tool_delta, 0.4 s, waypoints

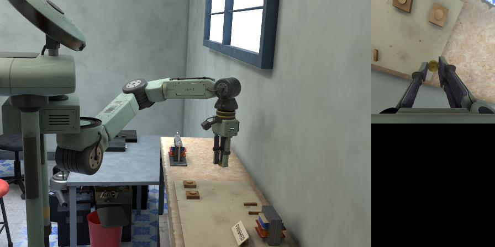R 146 438 1342, 0 100 0, -43 0 90, 24. Base. Camera 531, 1 23 97, 100 -5 0

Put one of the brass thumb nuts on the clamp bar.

R501593463500500432496 B500500500
